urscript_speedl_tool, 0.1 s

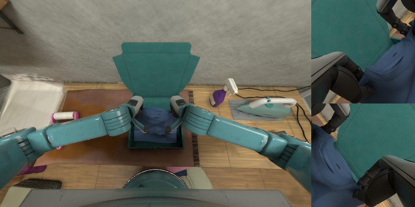R 83 526 205, 0 100 1, -21 -1 98, 1, tips 16 30 124, 21 45 124, 5 46 125. L -75 526 204, 0 100 1, -20 1 -98, 2, tips 16 -29 124, 21 -46 124, 4 -46 125. Base. Head 0 65. Camera 725, 0 91 42, 100 0 0

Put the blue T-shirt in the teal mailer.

speedl(in_tool([-0.021, 0.088, 0.114, -0.25, -0.07, 0.00]), a=5) # right
rq_move(255) # right
set_thumb([0.000, 0.000, 0.000]) # right
set_index([0.000, 0.000, 0.000]) # right
set_middle([0.000, 0.000, 0.000]) # right
speedl(in_tool([-0.014, -0.087, 0.114, 0.24, -0.07, 0.00]), a=5) # left
rq_move(255) # left
set_thumb([0.000, 0.000, 0.000]) # left
set_index([0.000, 0.000, 0.000]) # left
set_middle([0.000, 0.000, 0.000]) # left
set_base([0.000, 0.000, 0.00])
set_head([0.00, 0.00])
